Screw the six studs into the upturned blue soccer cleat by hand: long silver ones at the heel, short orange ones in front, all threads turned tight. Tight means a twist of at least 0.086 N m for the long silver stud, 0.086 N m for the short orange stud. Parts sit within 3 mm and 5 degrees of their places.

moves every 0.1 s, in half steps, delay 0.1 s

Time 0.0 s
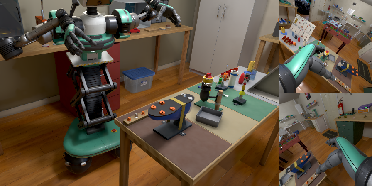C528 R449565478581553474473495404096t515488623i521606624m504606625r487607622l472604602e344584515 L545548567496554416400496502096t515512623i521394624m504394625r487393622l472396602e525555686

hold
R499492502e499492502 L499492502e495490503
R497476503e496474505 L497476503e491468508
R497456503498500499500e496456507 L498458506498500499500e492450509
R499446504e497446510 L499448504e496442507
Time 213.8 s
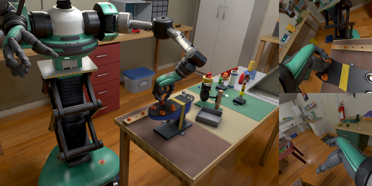C528 R437551389581553474473494404096t515488623i521606624m504606625r487607622l472604602e329566431 L532610452499600500597501478005t516464624i524444625m506442625r489457556l478458551e533551523

hold
hold
Lt500486495i499505498
Lt500493498i499502499m500503498
L500496500501496497500t500501500i500499500m500499500
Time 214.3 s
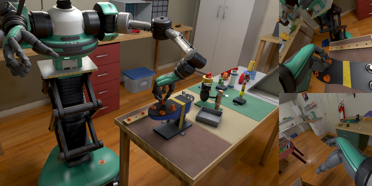C528 R437551389581553474473494404096t515488623i521606624m504606625r487607622l472604602e329566431 L532610452499600500595501469006t517464624i524444625m506443625r489457556l478458551e531550518

L500496500501488497500
L498496501500480500500t500502500i500498500m500498500
L499496503500460500500t500502500i500498500m500498500e514494535
L501498502500440500500t500503500i500496500m500497500
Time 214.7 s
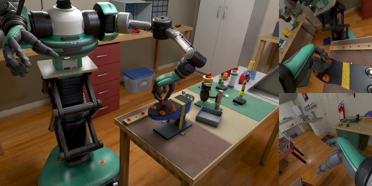C528 R437551389581553474473494404096t515488623i521606624m504606625r487607622l472604602e329566431 L532609453499600500599501484011t516467624i524442625m506440625r489457556l478458551e532550522

L501500502500416500500t500505500i500494500m500495500r500501502l500501501
L499500503500402500500t499504500r500502506l501502505e522494595
L499500503500394500500t499502500r500502504l500501504
L499498503499392498500r500502507l501501506
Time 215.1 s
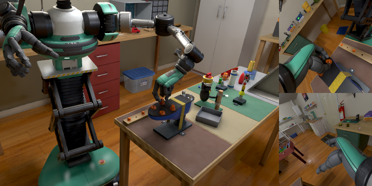C528 R437551389581553474473494404096t515488623i521606624m504606625r487607622l472604602e329566431 L532609453500600501592500539020t516471624i524436625m507436625r490458559l478460553e536549535

L498498501499394498500
L498498501500396500500r500501505l501501504e497490579
L498498501498404501500
L497498499497412499500
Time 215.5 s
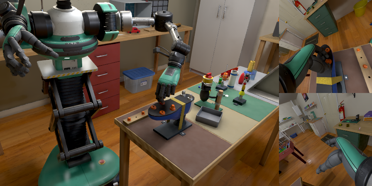C528 R437551390581553474473494404096t515488623i521606624m504606625r487607622l472604602e329567431 L532609453500600501533499594020t515471624i524436625m507435625r490460566l479461559e536547557

L497500499500418500500
L497500499500418500500
L499500498500416500500
L501498497500410500500
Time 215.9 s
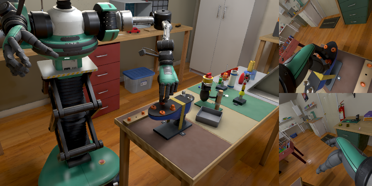C528 R437551390581553474473494404096t515488623i521606624m504606625r487607622l472604602e329567431 L531610453499600500482500598020t515471624i524436625m507435625r490460566l479461559e536547560

L501498497502402499500
L501500497502396499500e505482429
L501500497501394497500
L501500497501392497500
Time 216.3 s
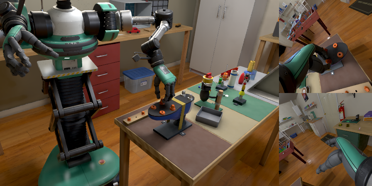C528 R437551390581553474473494404096t515488623i521606624m504606625r487607622l472604602e329567431 L531609453499600500423499564020t515471624i524436625m507435625r490460566l479461559e536545552

L501500497504390498500e489484395
Re500500500 L502500499504390500500
L502500499504392498500e476496401
L500508500504392500500
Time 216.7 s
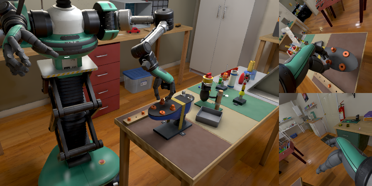C528 R437551390581553474473494404096t515488623i521606624m504606625r487607622l472604602e329566431 L531609452499600499400499492020t515471624i524436625m506435625r490460566l479461559e534542531

L501500497503392501500e468496416
L499504503503390501500e462476423
L501498502502392499500e461468434
L501498502502420499500
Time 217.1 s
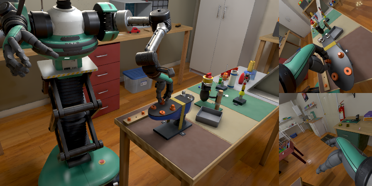C528 R437551389581553474473494404096t515488623i521606624m504606625r487607622l472604602e329567431 L532610452499600500443500418020t515471624i524436625m506435625r490460566l479461559e526540511

L500498500500462500500
L501502502500490500500
hold
Li500499501m500501500
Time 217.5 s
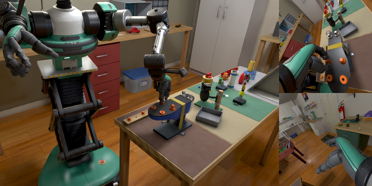C528 R437551390581553474473494404096t515488623i521606624m504606625r487607622l472604602e329566431 L532610452500600500458500409020t515471624i524436625m507435625r490460566l479461559e525540509

L500498500500502500500t500495500i500503501m500505500
L500498500500504500500i500504500
L500500500500506500500i500506500m500505500
L498500501500508500500t500496500i500506500m500504500e499490503
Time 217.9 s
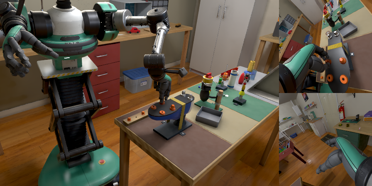C528 R437551389581553474473494404096t515488623i521606624m504606625r487607622l472604602e329566431 L532610452500600500456500410012t516467624i524439626m507440626r490460566l479461559e525540509

L498500501500520500500t500498499i500502499m500502499
L498498501500538500500t500493498i499502499m500504498r500499498l500500499
L500500500500564500500t500489496i499503498m499506497r500500497l501500497
L501500502500590500500e521478545
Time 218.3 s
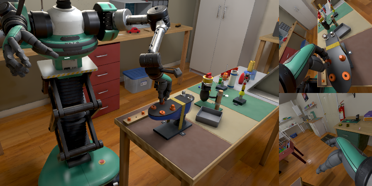C528 R437551389581553474473494404096t515488623i521606624m504606625r487607622l472604602e329566431 L532610452500600500439500421009t516465624i524442625m507441625r490460565l478461559e525538511

L499498503498604501500t500489496i499504498r500500497l501499497
L499500503498608501500t500487496r500500497l501499497e526478576
L499500503500610500500t499486495i499504498m500506497
L499500503500610500500r500499497l500500498e531512600
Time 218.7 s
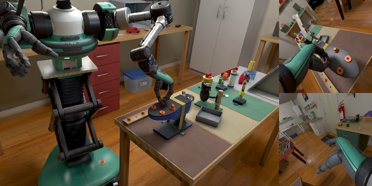C528 R437551389581553474473494404096t515488623i521606624m504606625r487607622l472604602e329567431 L531610452500600500400500493007t517464624i523443624m506442625r490460561l479460554e531534527

L499500503498610501500t498486495i499505499m500507497l500500498
L499500503499608503500r500499497l500500498e523542611
L499500503498608501500
L501500502498610501500
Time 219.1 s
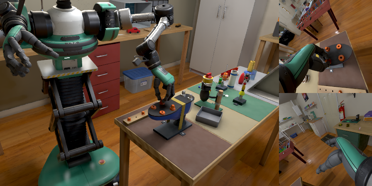C528 R437551390581553474473494404096t515488623i521606624m504606625r487607622l472604602e329566431 L531610452499600501418499558006t517463623i523443625m506441625r490459558l479460553e535539543

L501500502498604501500t497486495i499506498m500508497r500499498l500499499
L502500504499594503500
L502500504499586503500
L501500502499582503500
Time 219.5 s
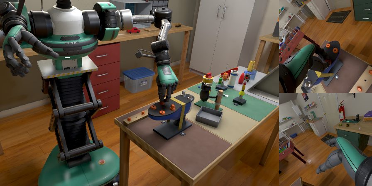C528 R437551390581553474473494404096t515488623i521606624m504606625r487607622l472604602e329566431 L531610453500600501477499597006t516463624i523443625m505441625r490458556l478459551e536544558

L503500501499580503500
L503500501498584501500e503516479
L503500501498590501500
L502500499500598500500t498486495m500510496r500499499l500499500
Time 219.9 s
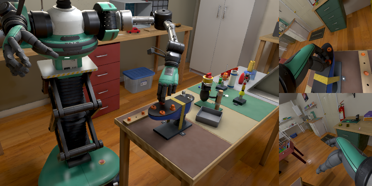C528 R437551390581553474473494404096t515488623i521606624m504606625r487607622l472604602e329566431 L531610453500600500536500593006t516463624i523443625m505441625r490458556l478459551e536546557

L502500499500604500500
L502500499500608500500
L502500499500610500500
L501500497500612500500
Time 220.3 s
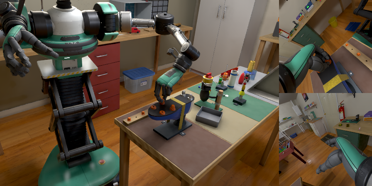C528 R437551390581553474473494404096t515488623i521606624m504606625r487607622l472604602e329566431 L532610453500600500594500535006t516464624i523444625m506442625r490457556l478458551e536550537

L501500497500612500500e473502389
L499500498500600500500e470492402
L499500498502562499500
hold
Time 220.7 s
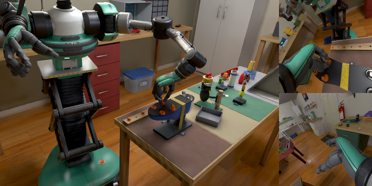C528 R437551390581553474473494404096t515488623i521606624m504606625r487607622l472604602e329567431 L532610453498600499596501473006t516464624i523444625m506443625r490457556l478458551e532550521

Lt496485494m500508496
hold
Lt497489497i500503499m500505498
L499498498t500497499i500501499m500502499
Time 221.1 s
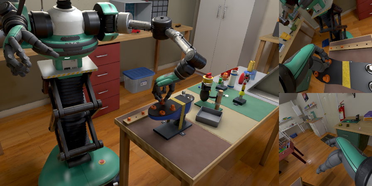C528 R437551390581553474473494404096t515488623i521606624m504606625r487607622l472604602e329566431 L532610453498600500595501469006t516464624i523444624m506443625r490457556l478458551e531550518

L499498498501496497500t501500500i500499500m500499500
L500498500501490497500t500501500i500498500m500498500
L500496500501478497500t500502500i500498500m500498500
L498496501501458497500t499502500i500497500m500497500
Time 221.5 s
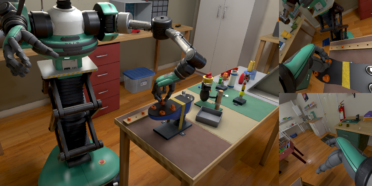C528 R437551390581553474473494404096t515488623i521606624m504606625r487607622l472604602e329566431 L532610453499600500596501474010t517466624i523442625m506441625r490457556l478458551e531550519

L498498501500436500500t499504500i500495500m500495500r500501502l500501501e520492557
L501500502500416500500t499504500i500495501r500501504l501502503
L502500504500400500500t499503500r500502507l501503504
L500500504500392500500t499501500l501501505
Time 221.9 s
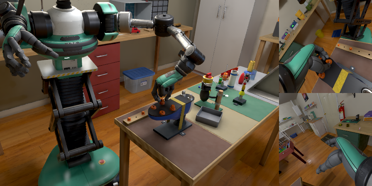C528 R437551389581553474473494404096t515488623i521606624m504606625r487607622l472604602e329566431 L532610453500600501595500532020t516471624i523436625m506436625r490459559l478460554e536549535

L499498503500392500500i500499500m501499500r500501503e508490602
L498498501500394500500r500500502l500501503
L498498501499398498500r500500502l500500502
L498500501499406498500l500500502
